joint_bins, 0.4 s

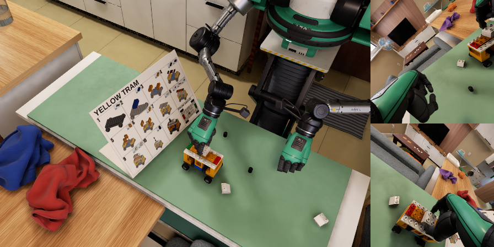R joints 45 24 -46 89 20 -77 44, 581 -110 136, 0 -1 -100, 100 -4 0, 15, tips 16 25 124, 16 65 125, 7 45 63, -10 43 56, -22 41 51. L joints 60 50 -74 112 34 -70 66, 501 147 143, 1 -1 -100, -100 -1 -1, 0, tips 18 -37 106, 18 -57 108, 7 -44 74, -9 -40 66, -21 -39 59. Torso joints 338. Base. Camera 1111 146 1017, -53 -33 -78, -53 85 0

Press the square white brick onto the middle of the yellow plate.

129 127 128 125 128 129 127 1 129 128 129 128 129 129 128 128 128 128 128 128 128 128 128 128 128 128 128 128 128 128 0 128 128 128 128 128 128 128 128 128 128 128 128 128 128 128 128 128 128 128
